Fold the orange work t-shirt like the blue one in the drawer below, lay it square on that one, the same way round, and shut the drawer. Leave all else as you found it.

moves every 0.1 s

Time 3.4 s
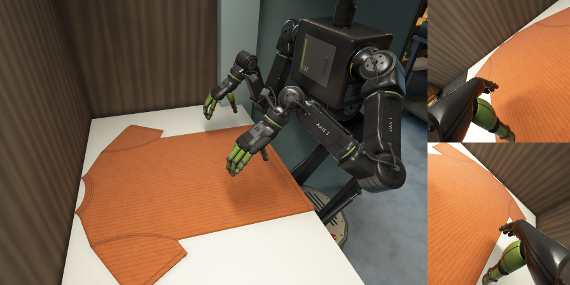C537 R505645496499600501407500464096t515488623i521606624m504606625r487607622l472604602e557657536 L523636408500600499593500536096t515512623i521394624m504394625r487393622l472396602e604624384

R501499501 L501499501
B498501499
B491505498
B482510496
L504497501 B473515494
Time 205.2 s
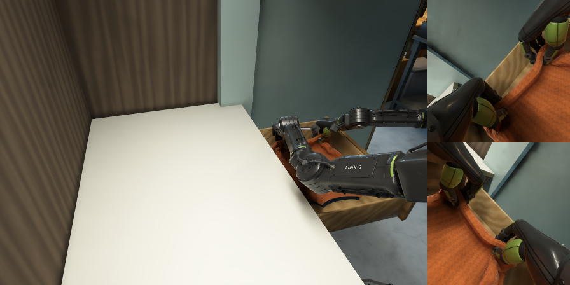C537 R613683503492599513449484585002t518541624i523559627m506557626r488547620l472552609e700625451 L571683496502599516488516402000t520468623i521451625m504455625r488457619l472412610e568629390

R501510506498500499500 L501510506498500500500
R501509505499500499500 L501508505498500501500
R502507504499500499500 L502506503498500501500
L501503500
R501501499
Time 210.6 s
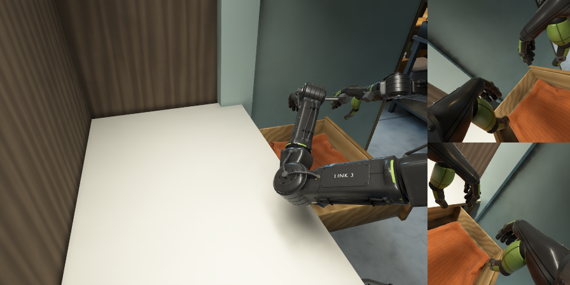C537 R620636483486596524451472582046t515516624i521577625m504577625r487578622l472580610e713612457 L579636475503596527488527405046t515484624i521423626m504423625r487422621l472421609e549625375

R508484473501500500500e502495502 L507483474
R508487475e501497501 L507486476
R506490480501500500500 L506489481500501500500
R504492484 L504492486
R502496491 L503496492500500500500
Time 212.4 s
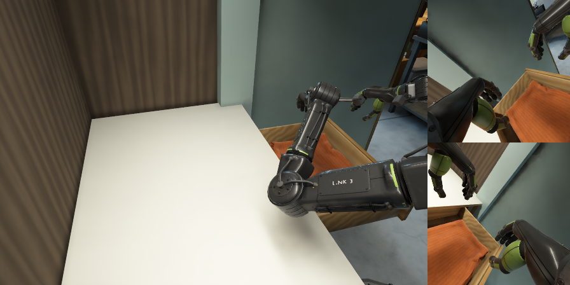C537 R633632472481594527445467577035t515522624i521572625m504572625r487572622l473577610e725611455 L582629462503596529488529405046t515484624i521423626m504423625r487422621l472421609e544625367

R540510498503490503500t500504500i500495500m500495500r500494500l500496500 L503495484499499500500
R539514498504490503500t500504500i500495500m500495500r500494500 L502495483
R537516497504490503500t500504500i500495500m500494500r500494500l500496500 L502496483499499500500
R534518496503490503500t500504500i500495500m500495500r500494500l500496500 L502496483
R531522496503490504500t500504500i500495500m500494500r500494500l500496500 L501495483499499500500
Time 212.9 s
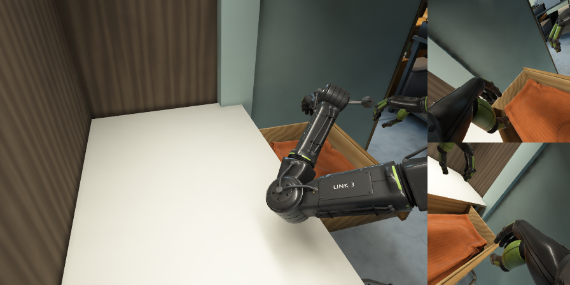C537 R653640470470591529434459563021t515528624i521564625m504564626r487563622l473570610e757604439 L583627453503596527490528404046t515484624i521423626m504423625r487422621l472421609e542625362

R529527495503490504500t500504500i500495500m500494500r500494500l500495500 L501495482
R528533495503490504500t500504500i500495500m500494500r500495500l500495500 L502495482499500500500
R525536495503490504500t500504500i500494500m500495500l500494500 L502496483
R519537495502491503500t500505500l500494500e508500488 L501496484499499500500
R511535495502492503500t500505500l500494500 L501496485
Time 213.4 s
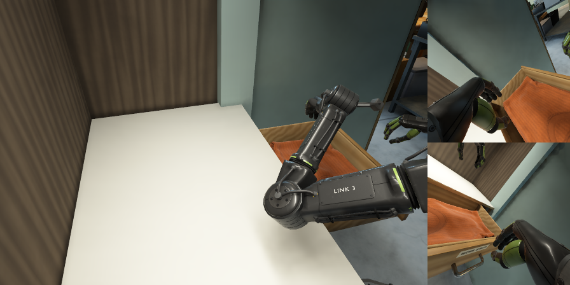C537 R665659468459587527427451548007t515534625i521556626m504556626r487557622l473562610e769599426 L584625443502597526492526404046t515484624i521423626m504423625r487422621l472421609e540624357

R505536495502493503500t500501500l500495500 L501495484499499500500
R499537494502496503500t500505498i500497499m500498499 L501495483
R494536494501498502500t499502500i500500499m500500499 L501496483499499500500
R491534494501498502500i500501500 L502496484
R490529495502498502500 L501496487499500500500
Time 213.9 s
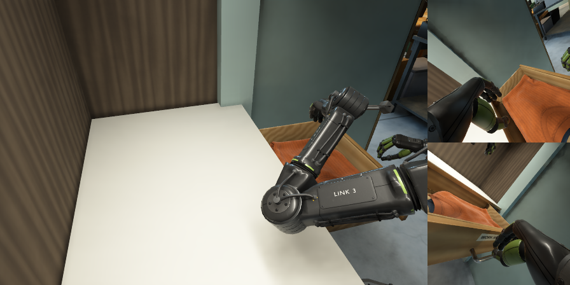C537 R662679465453584525426446541003t515538624i521556625m504556625r487557622l473558610e766618418 L585623435502597525493525403046t515484624i521423626m504423625r487422621l472421609e538623353

R491523495m500501501 L501497490499500500500
R494512497
R497504499 L500499498
R499500500500499500500
hold
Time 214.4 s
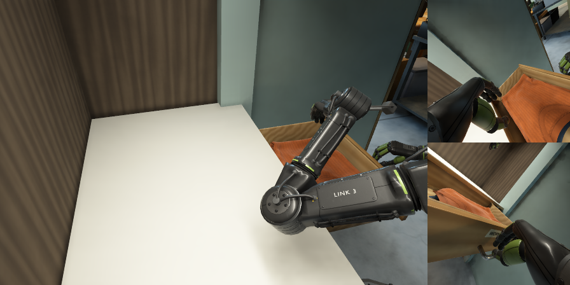C537 R660684465452584525426446539004t515538625i521556625m504556626r487557622l473558610e763629412 L586623433502597524493524403046t515484624i521423626m504423625r487422621l472421609e537622352

hold
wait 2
L499499499
hold
R500498500
hold
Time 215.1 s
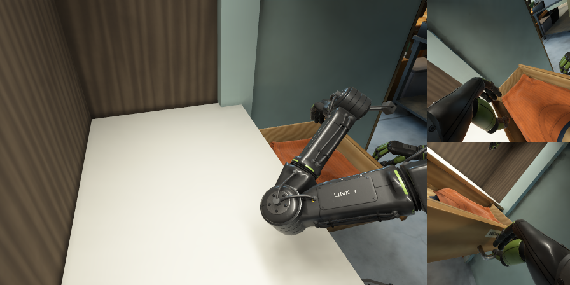C537 R660683465452584525426446539004t515538625i521556625m504556626r487557622l473558610e763629412 L585623433502597524493524403046t515484624i521423626m504423625r487422621l472421609e537622352

hold
R495499498
R491499497501500501500
R488499497501499501500e495499510
R486500495
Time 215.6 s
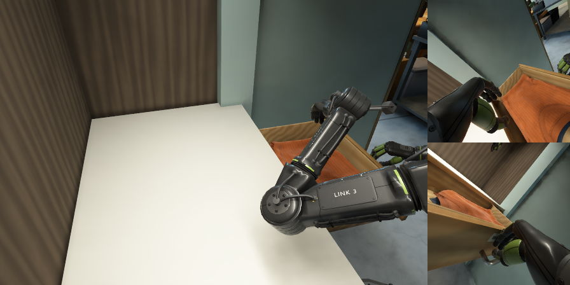C537 R656684464451583526426445538004t515538625i521556625m504556626r487557622l473558610e761628415 L585622433502597524493524403046t515484624i521423626m504423625r487422621l472421609e537622352

R484499496500499501500
R481499494500498501500
R476499492501498501500
R474499492501498502500 L499499499
R473499491i501503501
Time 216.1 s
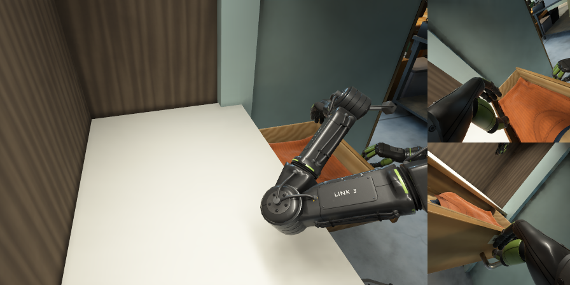C537 R645684461448582525427442536002t515538625i521554625m504556626r487557622l473558610e755630422 L585623433502597524493524403046t515484624i521423626m504423625r487422621l472421609e537622352

R473499491501498501500i501504502
R473499491501497502500
R473499491i500505502
R473498491500498502500
R473498491501498502500e480508509
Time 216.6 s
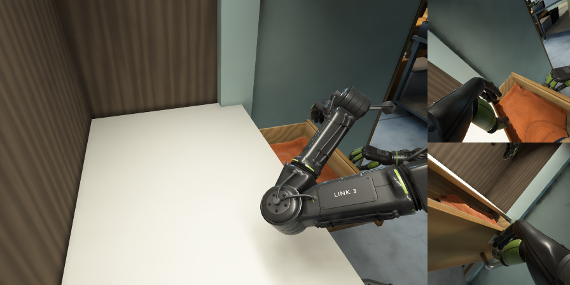C537 R631684458445580524427440533003t515538625i521554625m504556626r487557622l473558610e746635427 L585623433502597524493524403046t515484624i521423626m504423625r487422621l472421609e537622352

R473498491501498502500i501505501
R472498491501498502500
R473498491500498502500i501506501
R473498491500498502500
R473498491501498501500i501506501
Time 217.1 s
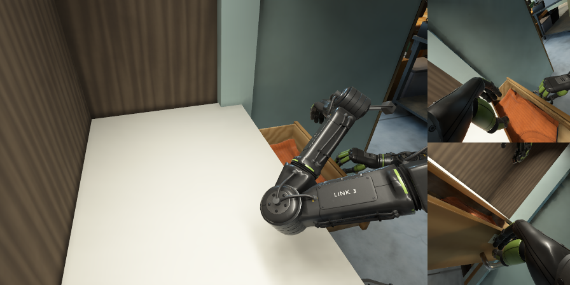C537 R617684454442578524428438530003t515538625i521555625m504556626r487557622l473558610e735640430 L585623433502597524493524403046t515484624i521423626m504423625r487422621l472421609e537622352

R473498491501498502500
R474498492501498502500
R474498491500498502500e478506504
R473497491500498502500
R473497491501498502500
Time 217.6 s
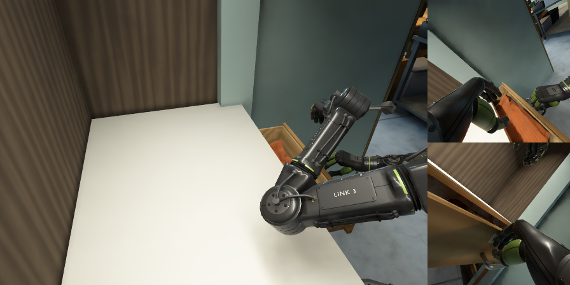C537 R603684451439576523429435528003t515538625i521556625m504556626r487557622l473558610e723644431 L585623433502597524493524403046t515484624i521423626m504423625r487422621l472421609e537622352

R473498491501498502500i500505502
R473498491501498502500
R473498492500498502500
R474498492500498502500
R474498492501498502500
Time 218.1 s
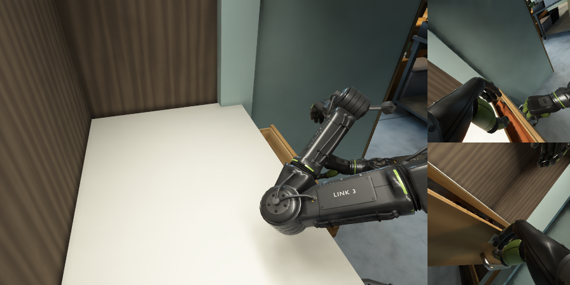C537 R588684447436574522430433524004t515538625i521556625m504556626r487557622l473558610e710648429 L585623433502597524493524403046t515484624i521423626m504423625r487422621l472421609e537622352

R474498492501498502500e476504495
R475498492500498502500i501505502
R475498492500498502500
R477498492
R480498492501498501500
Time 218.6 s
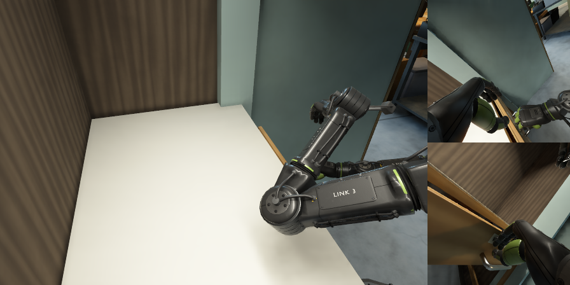C537 R575684444434572520431431521004t515538625i521557626m504556626r487557622l473558610e698650426 L585623433502597524493524403046t515484624i521423626m504423625r487422621l472421609e537622352

R482498494501498502500i501504501
R485498495
R488499495
R491499496500499501500i500503500
hold
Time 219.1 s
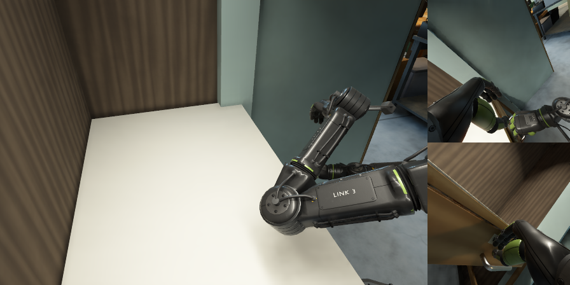C537 R568684442432571520432429519004t515538625i521557626m504556626r487557622l473558610e690652420 L585623433502597524493524403046t515484624i521423626m504423625r487422621l472421609e537622352

R499499499
hold
hold
R499498499
R498498499
R496498498i500503501
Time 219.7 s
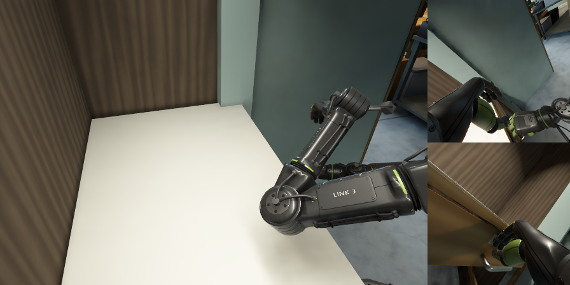C537 R567684442432571519432429519004t515538625i521556625m504556626r487557622l473558610e689652419 L585623433502597524493524403046t515484624i521423626m504423625r487422621l472421609e537622352

R496499498e495498502
R496499498e495498502
R496498498i501503501e494500499
R495499498e494500498
R495500498i501506502e494500498
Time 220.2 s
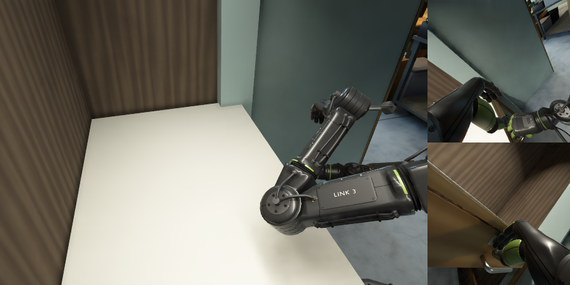C537 R566684442432571520432429520002t515538625i521552624m504556626r487557622l473558610e687652420 L585623433502597524493524403046t515484624i521423626m504423625r487422621l472421609e537622352

R496500497e496500498
Ri501509503e497500498
Ri501511504
Ri501512504
R498500497t500494500i502519504m500505500r500505500l500506500 Lt500505500i500494500m500494500r500495500l500494500
R501499498t500483500i502531502m500513499r500515499l500515500 Lt500517500i500482500m500483500r500483500l501488499
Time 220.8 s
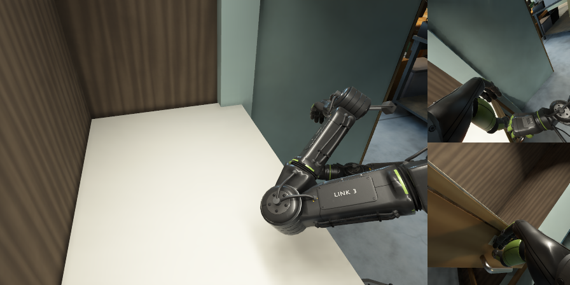C537 R566684442432571520432429520006t515535625i521553624m504559626r487559622l473561610e687652419 L585623433502597524493524403052t515486624i521419626m504419625r487419621l472417609e537622352

R506498500500501499500t500472500i502549498m500526500r500528500l499523501 Lt501525500i500473499m500475501r500476501l501480495
R511494502t500465500i502557495m500529501r500534500l499529498 Lt500523498m500478500r500481500l500484494
R516492503500501500500t501468499i501564488m500533501r500533500l499526495 Ll499489495
R519492504500501499500t501479499i501552486m500525500r500522499l502516495 Li500498499r500494499l499495497
R521492505t500488498i502538484m500516499r500512499l501511495
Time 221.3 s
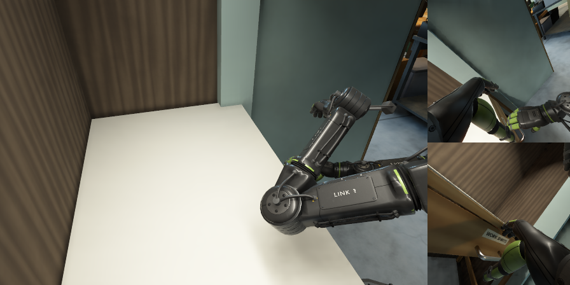C537 R575682444434572521431430521096t515492624i520622616m504603626r487604622l473598606e696650426 L585623433502597524493524403096t515512623i521396625m504394625r487395622l472398604e537622352

R523491505500501499500i503518489l500508496
R528494507499502498500i501491506m500502499e525488518
R529493507499502498500i500481511
R529493508499502498500i500481510
R528493507499502498500
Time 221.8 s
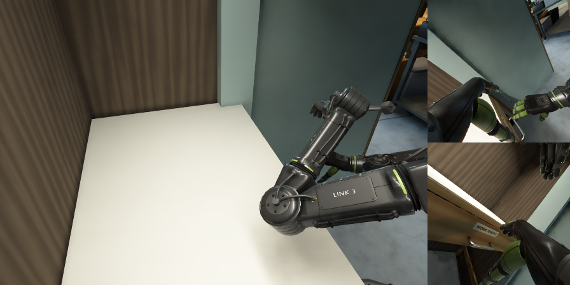C537 R590679447437574522430433525096t515488623i521609623m504606625r487607622l472604603e709645433 L585623433502597524493524403096t515512623i521399626m504394625r487393621l472399604e537622352

R527492506499503498500i500494502
R527492506499503498500
R527491506499503498500e523486510
R528491507500503498500
R527491507500502498500
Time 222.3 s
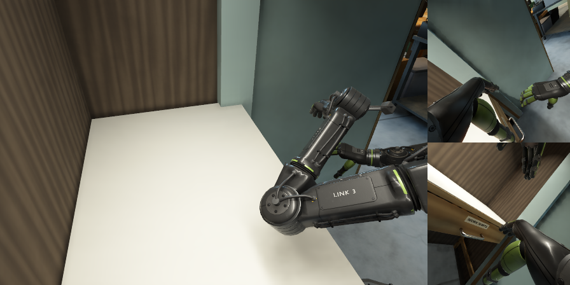C537 R605675451441577525429436530096t515488623i521605624m504606625r487607622l472604603e723638438 L585623433502597524493524403096t515512623i521399626m504394625r487393621l472399604e537622352

R527491506499502498500
R526491506499503498500
R526490506499503498500
R526490506499503498500
R526490506499503498500e521482503
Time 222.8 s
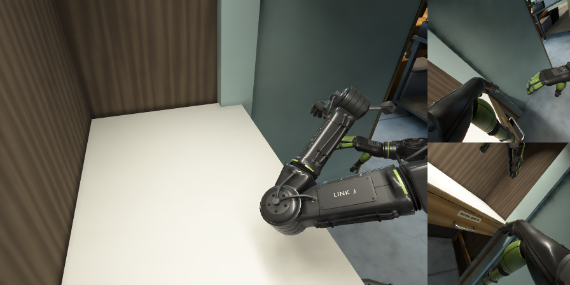C537 R619670455446580526428440535096t515488623i521605624m504606625r487607622l472604603e735631439 L585623433502597524493524403096t515512623i521399626m504394625r487393621l472399604e537622352

R526490506499502498500
R523490506499502498500
R519492505500502498500
R515493503500502499500
R511494502
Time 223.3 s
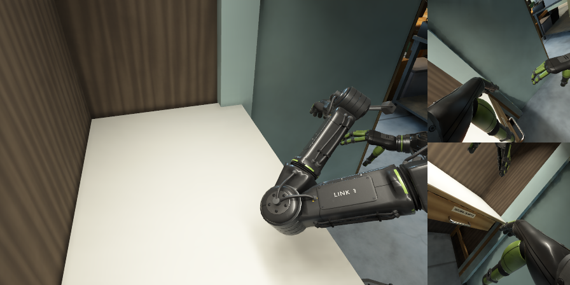C537 R630665457449582527428442538096t515488623i521605624m504606625r487607622l472604603e745623439 L585623433502597524493524403096t515512623i521399626m504394625r487393621l472399604e537622352

R506497501
hold
hold
hold
hold
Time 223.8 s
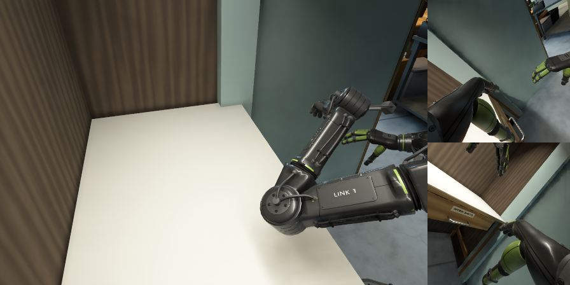C537 R631665458449582527428442538096t515488623i521605624m504606625r487607622l472604603e746622439 L585623433502597524493524403096t515512623i521399626m504394625r487393621l472398604e537622352

hold
R501499499
hold
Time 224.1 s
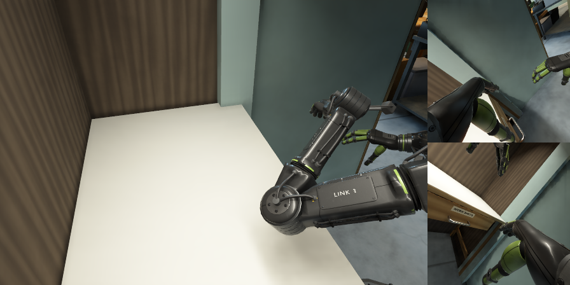C537 R631665458449582527428442538096t515488623i521605624m504606625r487607622l472604603e746622439 L585623433502597524493524403096t515512623i521399626m504394625r487393621l472398604e537622352

hold
hold
hold
hold
hold
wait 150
done
